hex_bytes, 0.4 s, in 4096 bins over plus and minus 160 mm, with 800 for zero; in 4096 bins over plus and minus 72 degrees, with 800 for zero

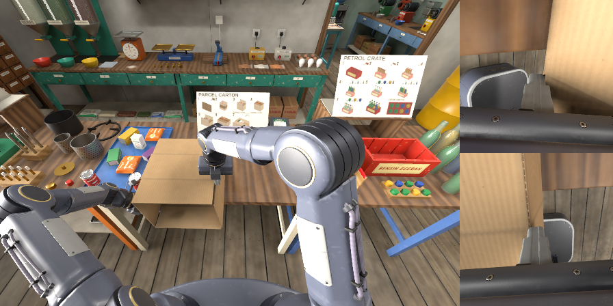R -45 562 414, 0 100 7, 100 0 0, 0. L -315 778 415, 73 68 7, 68 -73 0, 0. Base. Head 0 45. Camera 1594, 0 71 71, 100 0 0

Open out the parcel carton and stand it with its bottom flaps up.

7FAB9683C800800800FF77FF7F57FF800800800FFF800800800800800
